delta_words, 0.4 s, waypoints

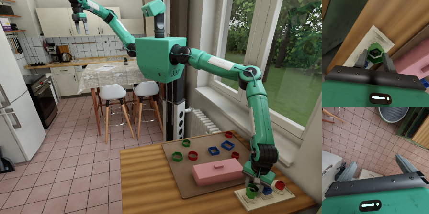R -554 48 1289, 0 100 0, 75 0 -66, 110. L 400 678 503, 1 100 1, -70 0 72, 43. Base. Camera 757, -1 45 89, 100 2 0

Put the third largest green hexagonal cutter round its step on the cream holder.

R tipaway 0 L down 30 cw 1 close 6 B500500500
